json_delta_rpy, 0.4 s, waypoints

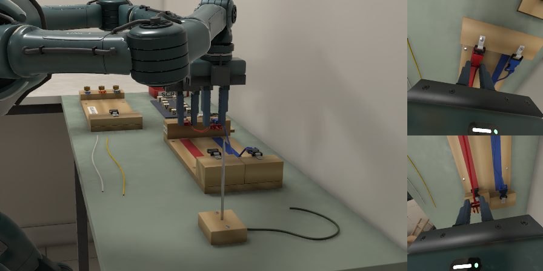R 470 -157 927, 0 1 -100, 100 -2 0, 21. L 472 61 871, 0 -2 -100, 100 -2 0, 20. Base. Camera 121 -1277 1222, 27 92 -27, 96 -28 2

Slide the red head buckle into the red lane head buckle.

{"right": {"position": {"x": -0.6, "y": 0.1, "z": 1.0}, "rotation": {"roll": 0.0, "pitch": -0.1, "yaw": 0.5}, "grip": 0.00}, "left": {"position": {"x": -0.5, "y": 12.6, "z": 0.0}, "rotation": {"roll": 0.9, "pitch": -0.1, "yaw": 0.7}, "grip": 0.00}, "base": {"forward": -0.2, "left": -0.1, "turn_left": 0.0}}
